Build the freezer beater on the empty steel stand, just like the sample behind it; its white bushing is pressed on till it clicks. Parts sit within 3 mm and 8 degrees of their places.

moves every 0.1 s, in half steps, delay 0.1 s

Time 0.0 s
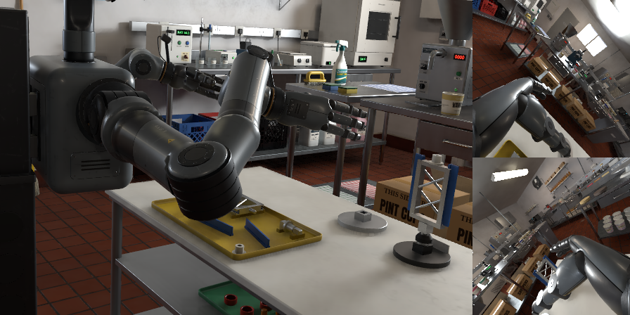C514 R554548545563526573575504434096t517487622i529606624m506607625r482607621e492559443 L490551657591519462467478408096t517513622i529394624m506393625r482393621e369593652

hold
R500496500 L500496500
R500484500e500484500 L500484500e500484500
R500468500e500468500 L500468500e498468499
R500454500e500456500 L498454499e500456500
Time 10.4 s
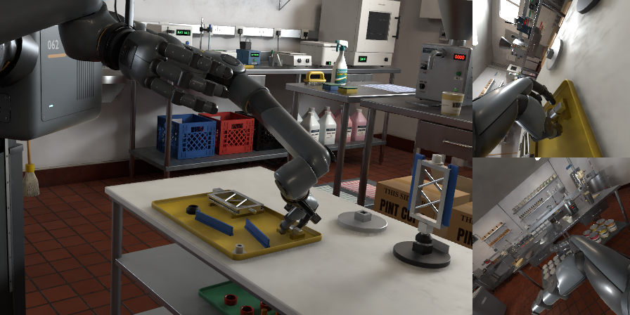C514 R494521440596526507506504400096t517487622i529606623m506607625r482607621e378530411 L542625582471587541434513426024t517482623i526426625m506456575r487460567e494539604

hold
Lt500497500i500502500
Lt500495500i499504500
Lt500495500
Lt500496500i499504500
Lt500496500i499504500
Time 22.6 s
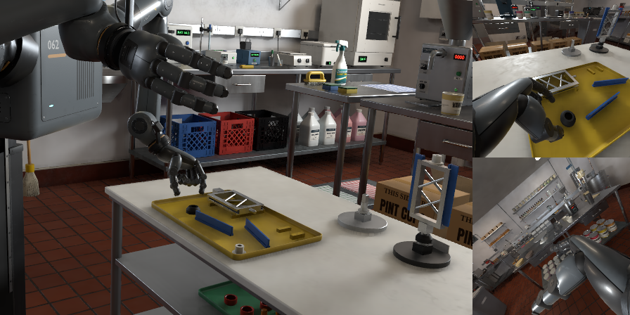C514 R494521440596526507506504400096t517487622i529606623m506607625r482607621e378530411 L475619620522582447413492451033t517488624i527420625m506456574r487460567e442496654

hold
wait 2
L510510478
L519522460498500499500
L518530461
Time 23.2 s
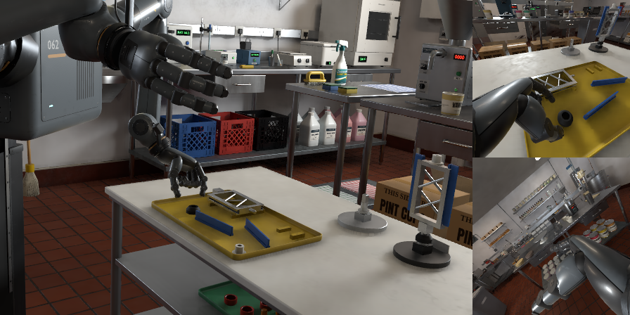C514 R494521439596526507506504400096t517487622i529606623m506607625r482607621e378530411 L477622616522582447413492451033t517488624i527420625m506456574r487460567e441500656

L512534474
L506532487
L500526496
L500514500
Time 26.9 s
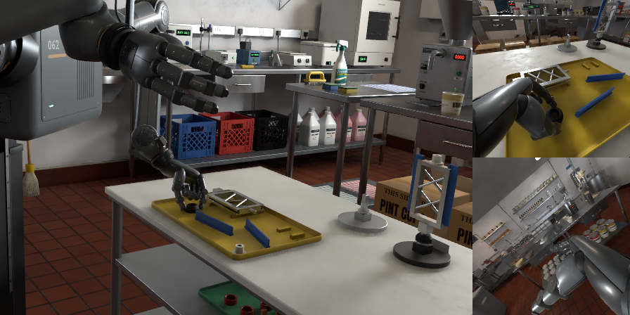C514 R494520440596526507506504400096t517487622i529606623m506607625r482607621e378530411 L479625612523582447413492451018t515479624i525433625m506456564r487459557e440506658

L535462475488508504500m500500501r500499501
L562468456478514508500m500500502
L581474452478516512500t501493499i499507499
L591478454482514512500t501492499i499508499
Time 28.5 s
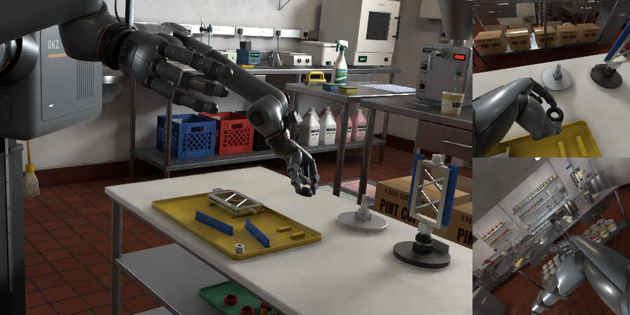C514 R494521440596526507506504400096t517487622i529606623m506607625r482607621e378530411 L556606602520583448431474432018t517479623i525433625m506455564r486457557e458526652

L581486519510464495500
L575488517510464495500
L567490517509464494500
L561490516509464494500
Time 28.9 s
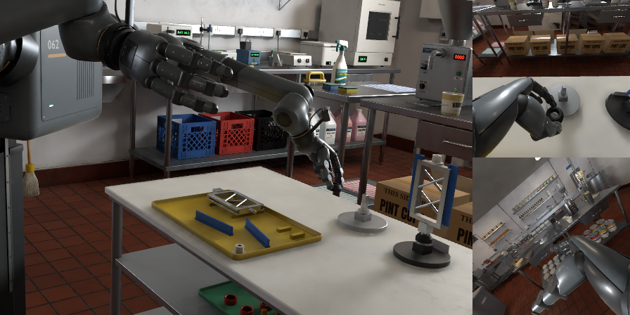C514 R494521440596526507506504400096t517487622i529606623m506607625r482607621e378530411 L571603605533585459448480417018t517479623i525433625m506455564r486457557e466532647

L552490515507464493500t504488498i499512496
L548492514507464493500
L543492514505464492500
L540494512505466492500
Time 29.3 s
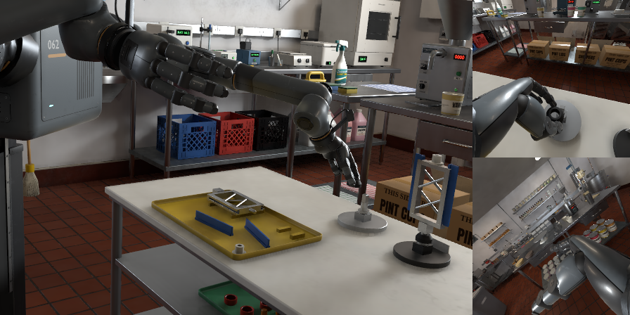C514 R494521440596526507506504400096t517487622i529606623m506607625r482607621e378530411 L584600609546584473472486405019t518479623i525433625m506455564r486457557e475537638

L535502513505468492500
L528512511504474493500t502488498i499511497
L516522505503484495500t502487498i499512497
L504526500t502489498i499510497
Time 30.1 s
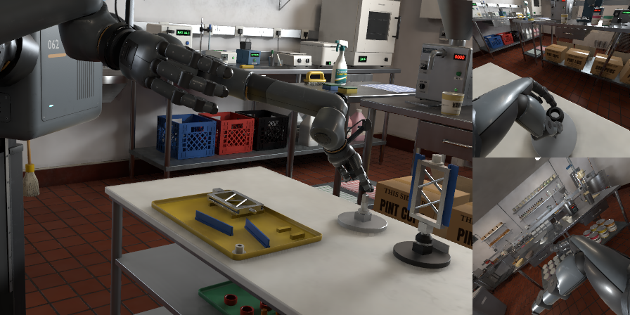C514 R494520440596526507506504400096t517487622i529606623m506607625r482607621e378530411 L591604612556582487493490401019t518480624i525433625m506455564r486457557e483541627

hold
hold
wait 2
L500508500
L500516500
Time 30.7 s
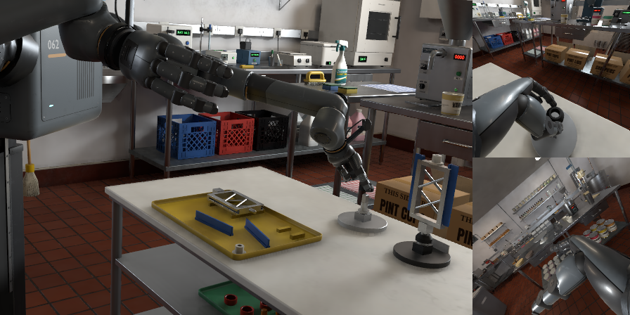C514 R494521440596526507506504400096t517487622i529606623m506607625r482607621e378530411 L591605612556582487493490401019t518480624i525433625m506456566r487458558e483542626

L498516499
L498512499
L500510500
L500508500
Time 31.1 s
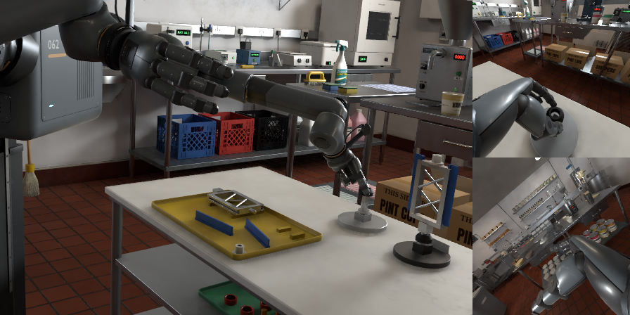C514 R494521440596526507506504400096t517487622i529606623m506607625r482607621e378530411 L591608612556582487493490401019t518480624i525433625m506456566r487458559e483543625

L500508500
L500508500
hold
hold
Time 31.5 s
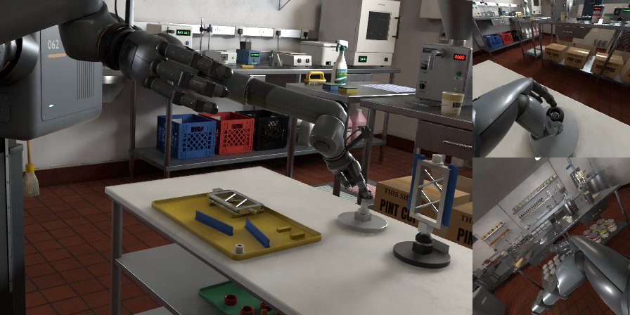C514 R494521440596526507506504400096t517487622i529606623m506607625r482607621e378530411 L591609612556582487493490401019t518480624i525433625m506456566r487458559e483543625

Lt500494499m500500501r500500501
hold
L500500500
L498510499498500499500
L498520499
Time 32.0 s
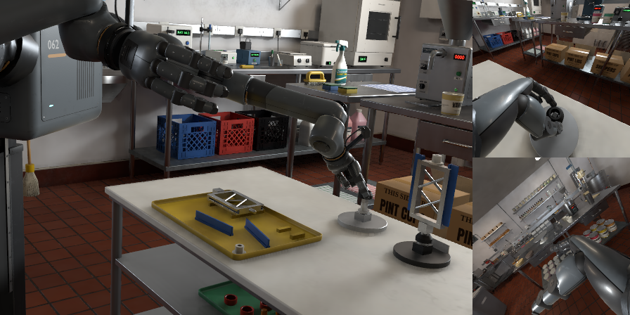C514 R494521440596526507506504400096t517487622i529606623m506607625r482607621e378530411 L591609612556582487493490401019t517480624i525433625m506456566r487458559e483544625

L499526502
L500526500
L498526499
L500522500
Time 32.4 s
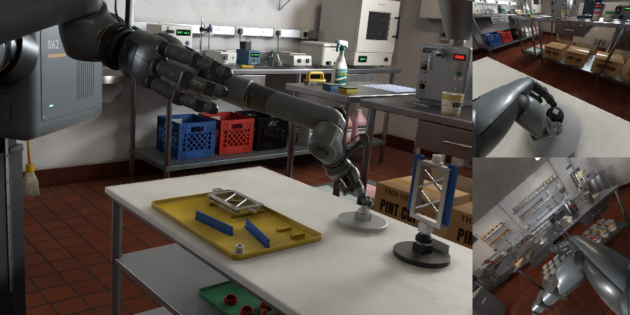C514 R494521440596526507506504400096t517487622i529606623m506607625r482607621e378530411 L591615612556582487493489401019t517480624i525433625m506456567r487458559e483546623

L500516500e504498493
L500510500e505494496
L500504500e504496498
hold
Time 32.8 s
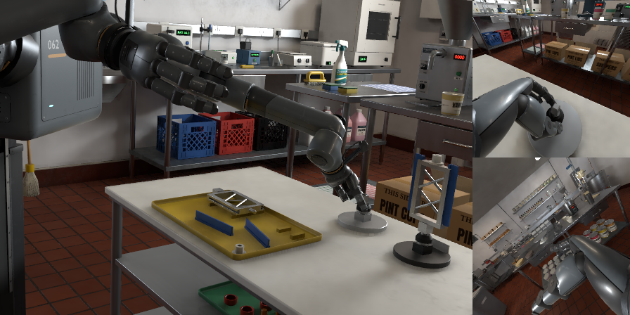C514 R494521440596526507506504400096t517487622i529606623m506607625r482607621e378530411 L591618612557581487493489401019t517480624i525433625m506456567r487458559e484546622

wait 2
Lt501497499i500503499
L498500499t499500500i500501500
L497498501t500501500i500499500
L497494501t500502500i500498500
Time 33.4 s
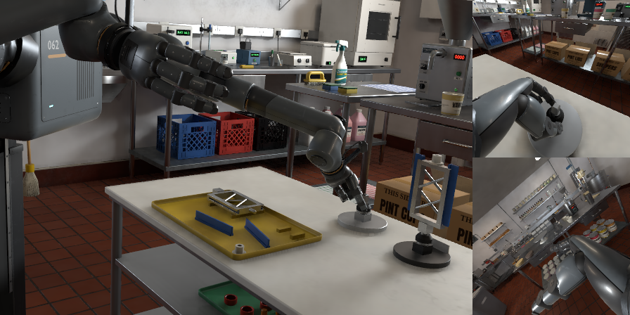C514 R494521440596526507506504400096t517487622i529606623m506607625r482607621e378530411 L591618612556581487493489401021t517481623i525431625m506456567r487458559e484546622

L492480502t500502500i500498500
L483462504t500503500i500497500
L477450506t500508500i501490500m500500503r500501503
L473446504498502499500t500512500i502486500m500500505r500501505
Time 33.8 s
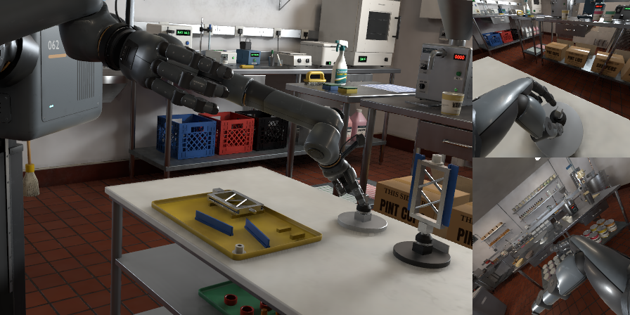C514 R494521440596526507506504400096t517487622i529606623m506607625r482607621e378530411 L588611613557581487493489401027t517485624i526427625m506456567r487458560e482542628

L463450488499508497500m500500506r500501505
L447458468500516496500t500504500m500500505r500501504
L433468452502524494500
L428474442500530493500m500500502
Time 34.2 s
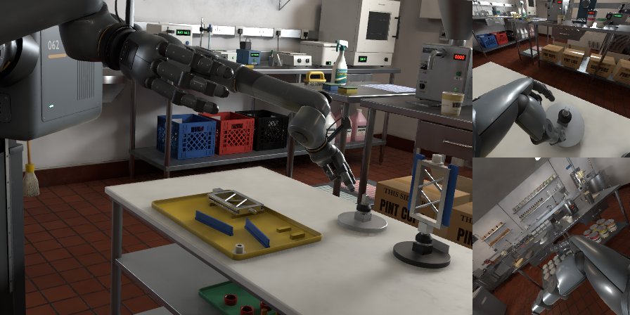C514 R494521440596526507506504400096t517487622i529606623m506607625r482607621e378530411 L577602607558579481481490402041t517493624i527416625m506456574r487460566e475535639

L425478435500532493500t499499500r500500501
L425480435500532493500
L427480436501534491500
L427480436499534490500
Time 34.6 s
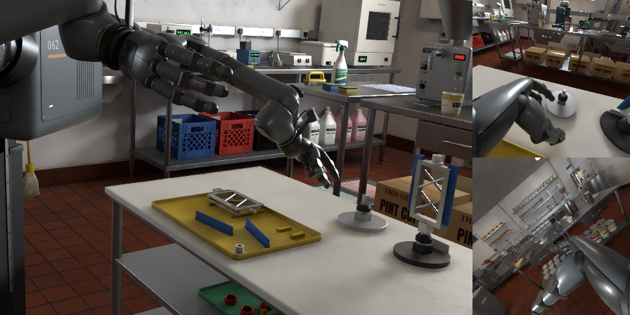C514 R494521440596526507506504400096t517487622i529606623m506607625r482607621e378530411 L563598595557577469461492408040t517492623i527416625m506456575r487460567e469530645

L427480436498532492500
L427480436500532493500
L427480436501532491500
L429480437501532491500
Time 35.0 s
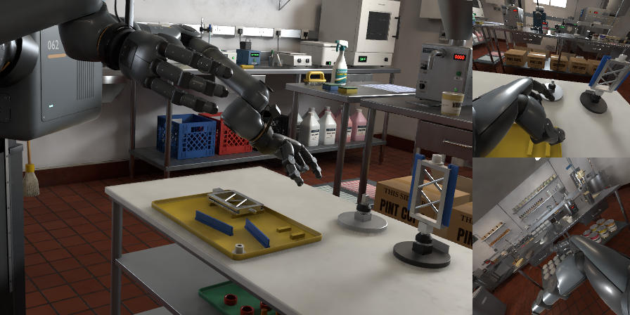C514 R494521440596526507506504400096t517487622i529606623m506607625r482607621e378530411 L544593579552572455437496422040t516492624i527416625m506456575r487460567e462523650

L436482444500528493500
L445484453500524493500
L461488465500518496500
L474494478499512497500
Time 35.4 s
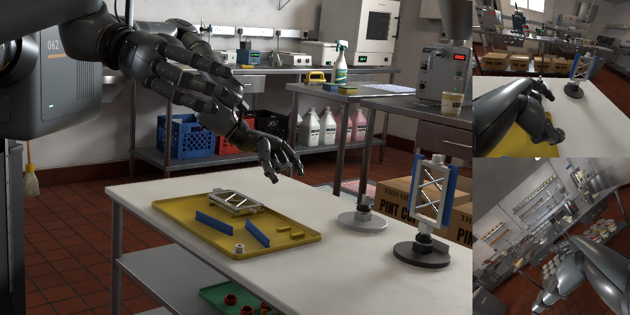C514 R494521440596526507506504400096t517487622i529606623m506607625r482607621e378530411 L533589569547570447425500434040t516492624i527416625m506456575r487460567e460521652

L489498491
L497500498
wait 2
B500500502
B500500510
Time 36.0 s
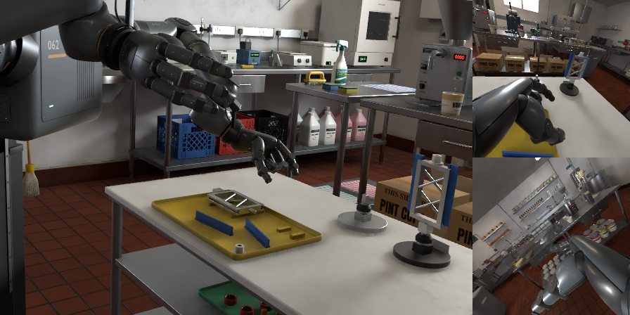C514 R494521440596526507506504400096t517487622i529606623m506607625r482607621e378530411 L530589567546570445423500436040t516492624i527416625m506456575r487460567e459520652

B500500521
R501500503 B500500533
R502500504 L500500504 B500500543
B500500552
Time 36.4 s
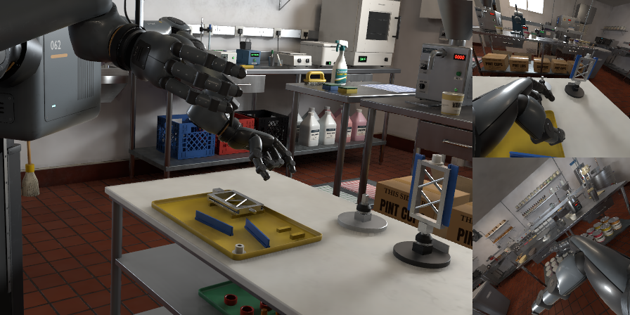C514 R501521447596526514513504401096t517487622i529606623m506607625r482607621e390530411 L528589576550570448428501431040t516492624i527416625m506456575r487460567e450520658

B500500559
B500500565
R501498503 L499500502 B500500571
B500500577
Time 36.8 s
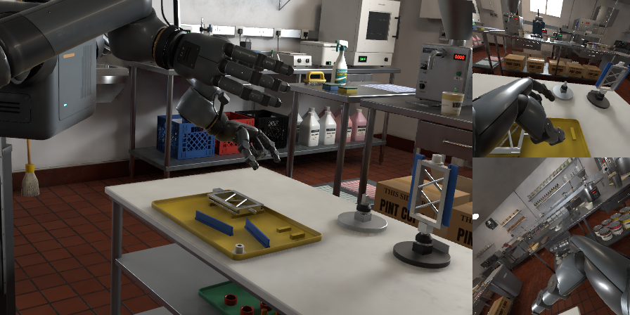C514 R514521465592526528528504404096t517487622i529606623m506607625r482607621e407530412 L521589598557570457439500421040t516492624i527416625m506456575r487460567e433520665

B500500580
B500500581
B500500581
B500500580
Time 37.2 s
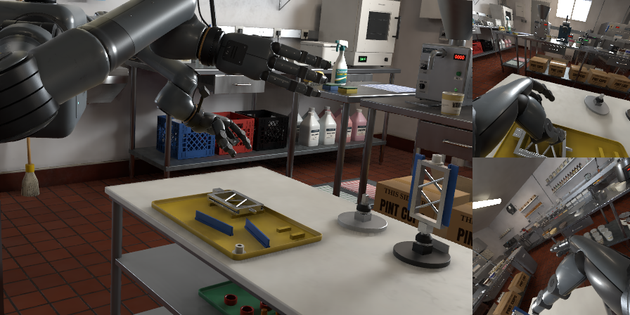C514 R530520501582526551552504415096t517487622i529606623m506607625r482607621e444530423 L501589630566570473462500408040t516492624i527416625m506456575r487460567e395520672

B500500577
B500500572
B500500566
B500500559
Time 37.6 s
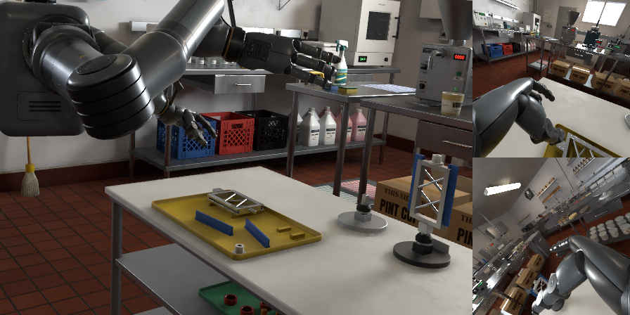C514 R535520533568526568570504429096t517487622i529606623m506607625r482607621e469530437 L478589653571570488483500401040t516492624i527416625m506456575r487460567e366520670

R499500497 B500500550
L501500498 B500500541
B500500531
R501500498 B500500520
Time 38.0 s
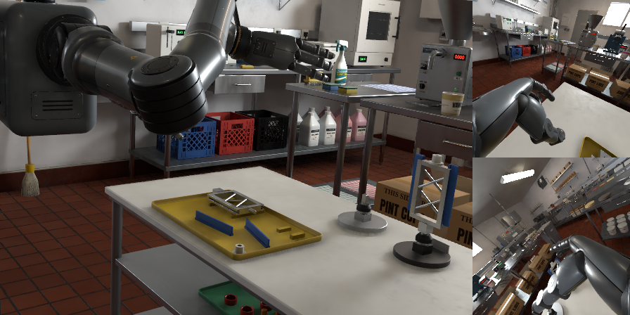C514 R534520554558526577579504439096t517487622i529606623m506607625r482607621e481530448 L461589665572570499498500400040t516492624i527416625m506456575r487460567e350520666

L503500499 B500500509
R500500496 L504498498 B501500499
B501500490
B501500481
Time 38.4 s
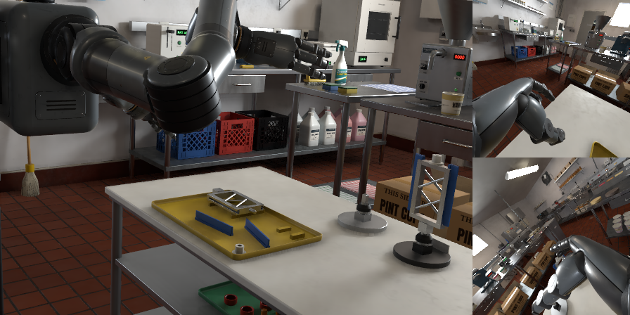C514 R534520557556526579581504441096t517487622i529606623m506607625r482607621e482530449 L459589666572570500500500400040t516492624i527416625m506456575r487460567e349520666

B502500471
R499500497 L501500498 B503500463
B503500455
B504500448
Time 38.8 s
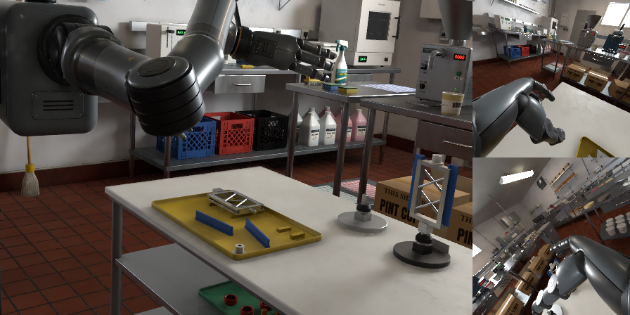C514 R535520547562526574576504435096t517487622i529606623m506607625r482607621e476530443 L469589661572570495493500400040t516492624i527416625m506456575r487460567e358520669

R501500498 L501500498 B505500442
B505500436
R501500498 B505500431
Re497490498 B505499426
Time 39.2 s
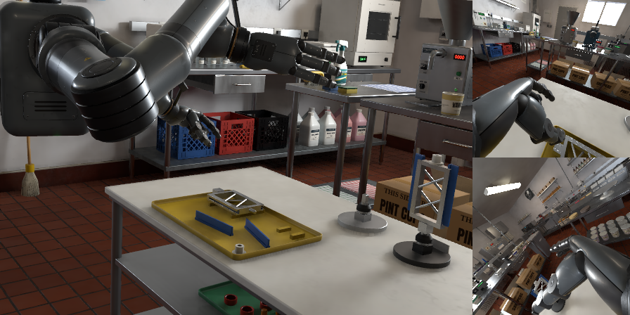C514 R536521523573526563564504424096t517487622i529606623m506607625r482607621e460531431 L490589647570570483476500403040t516492624i527416625m506456575r487460567e382521673

B506499422
B506499419
R498500499 L501500498 B506499417
R498500499 B506499416
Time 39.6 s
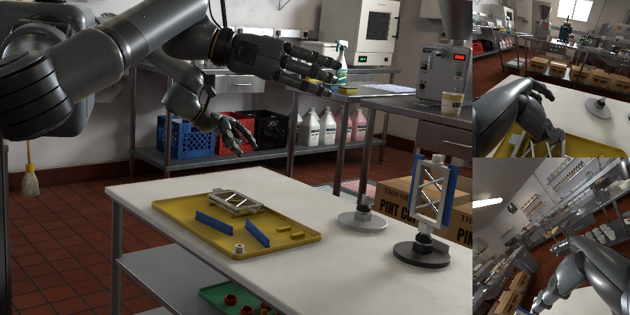C514 R529521487587526542543504410096t517487622i529606623m506607625r482607621e427529417 L516589619563570466452500412040t516492624i527416625m506456575r487460567e424521671

B507499416
B507499418
B506499420
B505499423
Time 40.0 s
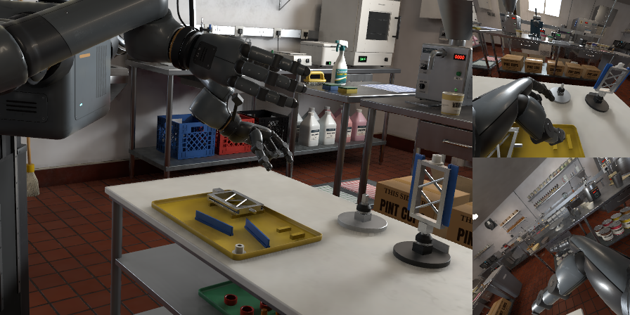C514 R516521459594526522522504402096t517487622i529606623m506607625r482607621e405530413 L533589590554570453434500425040t516492624i527416625m506456575r487460567e450521663

B505499426
B505499431
B505499437
R502500501 B504499444
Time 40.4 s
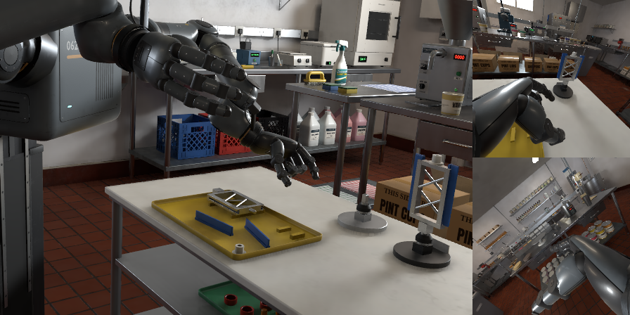C514 R497521434597526501500504400096t517487622i529606623m506607625r482607621e378530414 L542589558542570442419500442040t516492624i527416625m506456575r487460567e477521648

L501500503 B504499451
B503500458
B502500465
R502500501e506506499 L499500502 B502500474
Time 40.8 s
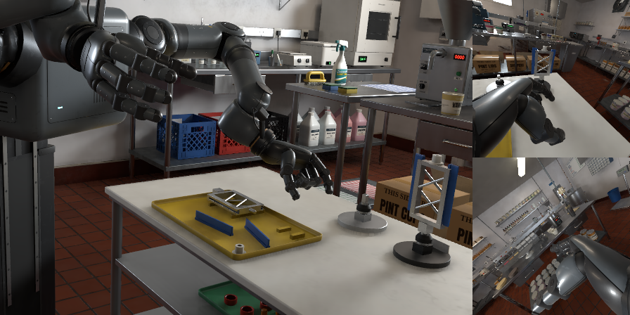C514 R479521418595526485483504402096t517487622i529606623m506607625r482607621e358529419 L544589534532570436410500456040t516492624i527416625m506456575r487460567e497521632

B501500482
R503500502 L501500503 B500500491
hold
hold
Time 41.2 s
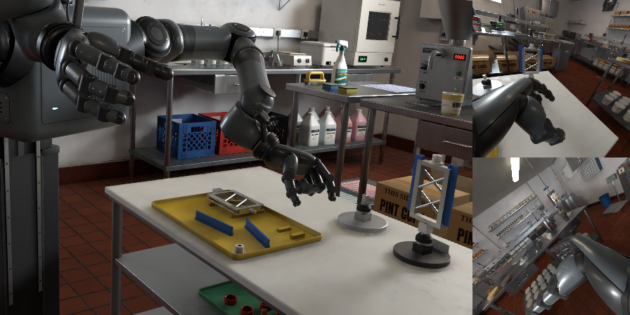C514 R474521415595526480478504402096t517487622i529606623m506607625r482607621e355530420 L544589527529570434408500460040t516492624i527416625m506456575r487460567e500520629

hold
hold
hold
Lt500501500i500498500m500500501
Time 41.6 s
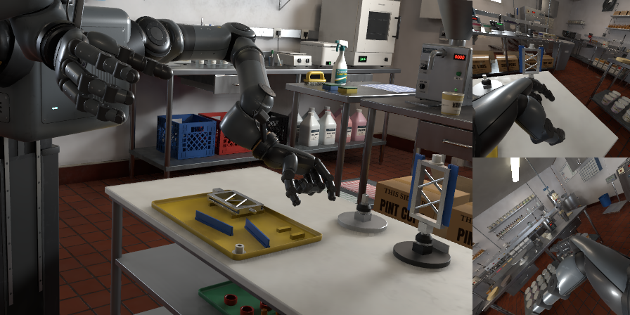C514 R474521415595526480478504402096t517487622i529606623m506607625r482607621e355530420 L544589527529570434408500460040t516492624i527416625m506456575r487460567e500520629

Lt500506501i501492501m500499514
Lt500513500i501485500m500486534
Lt501517499i501485499m500456546
Lt501514497i501488497m500446533
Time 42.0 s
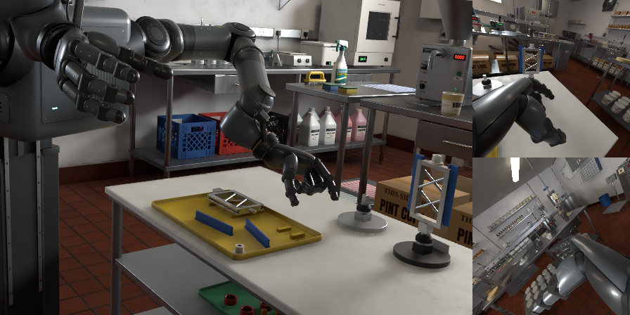C514 R474521415595526480478504402096t517487622i529606623m506607625r482607621e355530420 L544589527529570434408500460058t516502624i528403626m506450601r487460567e500520629

Lt500508498i501493498m500453514
Lm500475501
Lm500489500
hold
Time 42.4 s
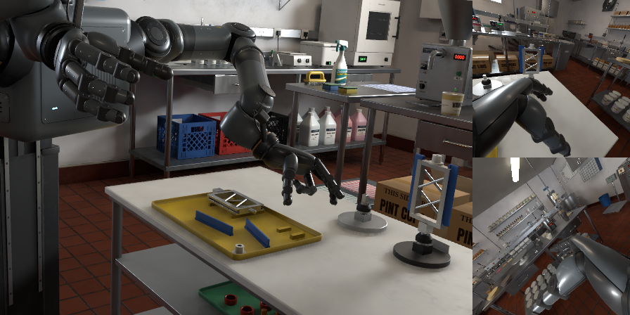C514 R474521415595526480478504402096t517487622i529606623m506607625r482607621e355530420 L544589527529570434408500460096t517512622i529395624m506397625r487460567e500520629

hold
hold
L499500502500498500500t500497501i500501500
L495500508499490502500t500488502i499506502m500506500
L489500517497482505500t500483502i499511501m500512500
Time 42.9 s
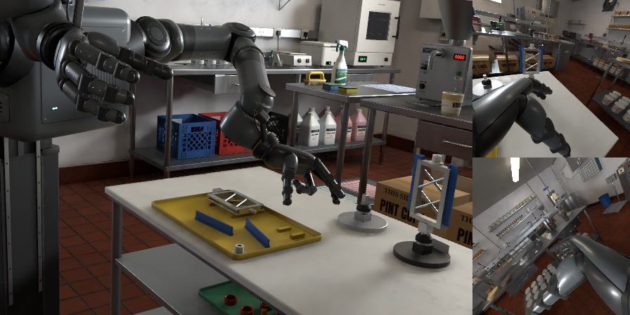C514 R474521415595526480478504402096t517487622i529606623m506607625r482607621e355530420 L544589528530570435409500459096t517511622i529395624m506393625r487460567e500521629

L485500524496474507500t500486501i499514501
L482498529496468509500t500490500i499510500m500511500
L482500531495464511500t500490500i499510500m500511500
L482500531493464510500t500487500i499510500m500512500
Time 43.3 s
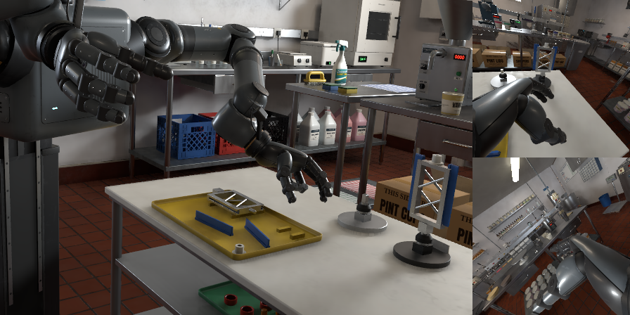C514 R474521415595526480478504402096t517487622i529606623m506607625r482607621e355530420 L541589534539570440420494441069t517494624i528410625m506408625r487460567e500522629

L480500530495464508500t500488500i499510500m500512500
L482500531496464509500t500491500i499510500m500512500
L482500531496464509500t500502499i500500499m500501499
L482500531495464511500t500497499i500503499m500503499r500500499
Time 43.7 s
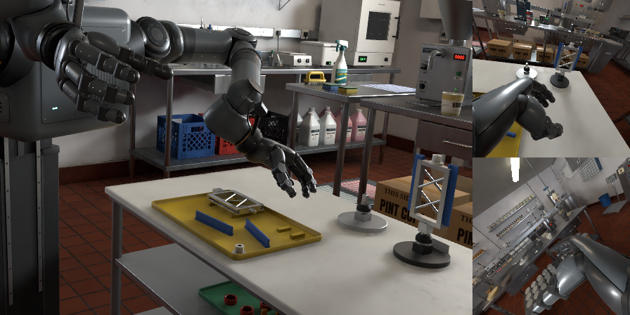C514 R474521415595526480478504402096t517487622i529606623m506607625r482607621e355530420 L538589541549571449439486422042t517481624i526422625m506423625r487460567e501524628

L480500530495464511500t500500499i500504500m500503500r500500501
L483500530496464509500t500497500r500500501
L483500530495464508500t500498500i500505500m500505500r500500501
L483500530495464508500t500497500i500501500m500501500r500500499
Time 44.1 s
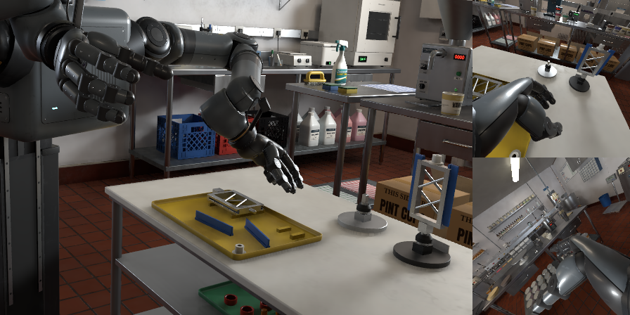C514 R474521415595526480478504402096t517487622i529606623m506607625r482607621e355530420 L534589547555573459460479411039t517480623i526425625m506425625r487460567e501526627

L482500531496464509500t500499500i500502500m500502500r500500499
L482500531495464511500t500499500i500502500
L485500531495464511500t500494499i500505499m500504499r500500498
L485500531496464509500t500500501i500500499m500501500r500500501
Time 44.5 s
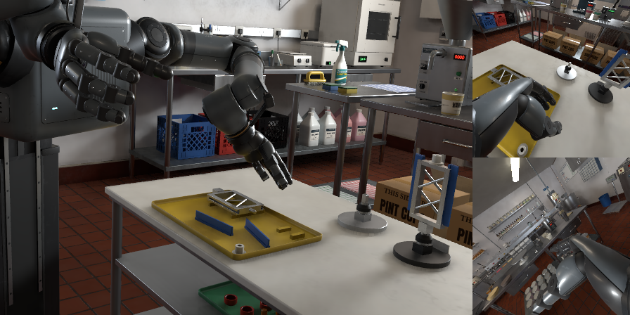C514 R474521415595526480478504402096t517487622i529606623m506607625r482607621e355530420 L530589555559576473490473404034t517478623i526429625m506428625r487460566e501528627

L485498531495464508500t500501500i500499500r500500501
L482498531495464508500
L484500532496464509500m500499500e497488505
L485500531496464509500t500501500e500476504
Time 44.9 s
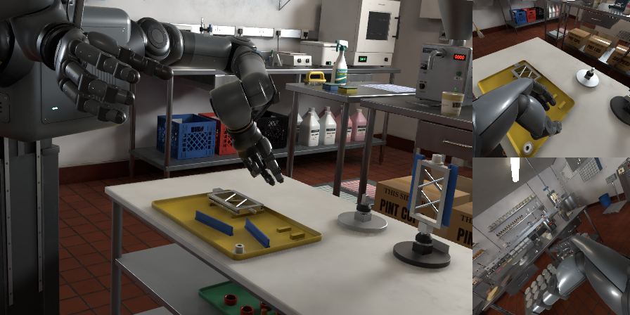C514 R474521415595526480478504402096t517487622i529606623m506607625r482607621e355530420 L527589562560579484515470406033t517478623i526428624m506429625r487460567e500528628

L486498529495464508500
L485498531493464510500
L484500532495464511500
L485500533496464509500
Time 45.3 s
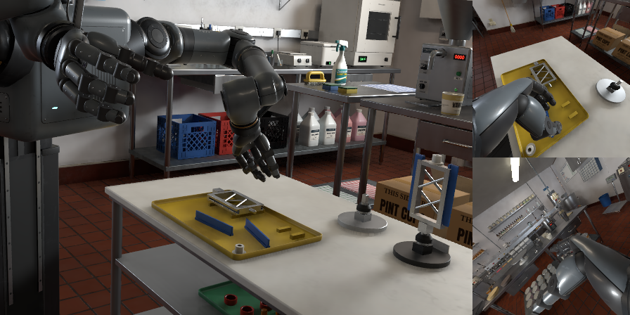C514 R474521415595526480478504402096t517487622i529606623m506607625r482607621e355530420 L523589570556583498545468416034t517478623i526428625m506428624r487460567e498523630

L487500532495464508500
L485498531493464510500
L485498531495464511500
L487500532496464509500
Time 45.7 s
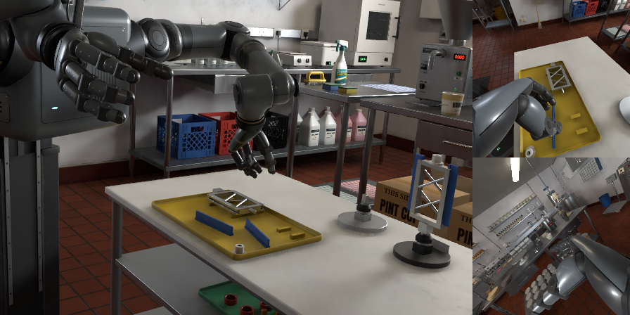C514 R474521415595526480478504402096t517487622i529606623m506607625r482607621e355530420 L520589577549587509568469433034t517478623i526428625m506428624r487460567e495517633

L487504532495464508500
L485506533493464510500
L485508533493466510500
L487510532495466508500
